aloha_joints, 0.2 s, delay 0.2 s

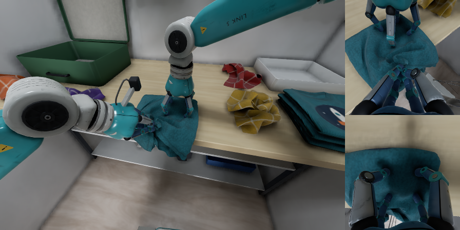R joints 83 8 -98 58 -91 60 28, 496 18 826, 10 4 -99, -76 -65 -10, 72, tips 0 -43 123, 42 0 123, 0 43 123, -43 0 123. L joints 2 18 -31 120 -158 65 -51, 390 91 839, 51 -50 -69, -15 -85 51, 0, tips 0 0 122, 5 0 127, 0 -8 128, -7 0 128. Torso joints 493. Base. Head 5 42. Camera 159 7 1093, 74 7 -67, 9 -100 0
[0.038, 0.319, -0.535, 2.098, -2.758, 1.136, -0.892, 0.00, 0.000, 0.000, 0.122, 0.005, 0.000, 0.127, 0.000, -0.008, 0.128, -0.007, 0.000, 0.128, 1.444, 0.146, -1.705, 1.019, -1.591, 1.053, 0.485, 0.57, 0.000, -0.043, 0.123, 0.042, 0.000, 0.123, 0.000, 0.043, 0.123, -0.043, 0.000, 0.123, 0.493, 0.000, 0.000, 0.000, 0.089, 0.732]

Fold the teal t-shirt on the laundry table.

[0.040, 0.315, -0.539, 2.092, -2.762, 1.134, -0.891, 0.00, 0.000, -0.025, 0.100, -0.039, 0.000, 0.083, 0.000, 0.042, 0.083, 0.044, 0.000, 0.082, 1.444, 0.146, -1.705, 1.019, -1.592, 1.051, 0.486, 0.57, 0.000, -0.043, 0.123, 0.042, 0.000, 0.123, 0.000, 0.043, 0.124, -0.043, 0.000, 0.123, 0.493, 0.000, 0.000, 0.000, 0.088, 0.730]
